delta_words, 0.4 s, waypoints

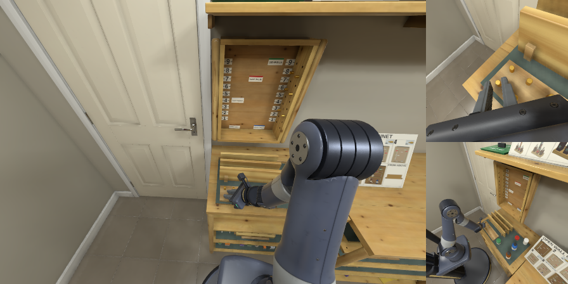R 73 645 361, -55 71 44, 61 -1 79, 19. Base. Camera 1563, 0 65 76, 100 0 0

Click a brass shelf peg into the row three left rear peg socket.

R left 13 down 26 away 10 tipaway 0 close 19 B500500500
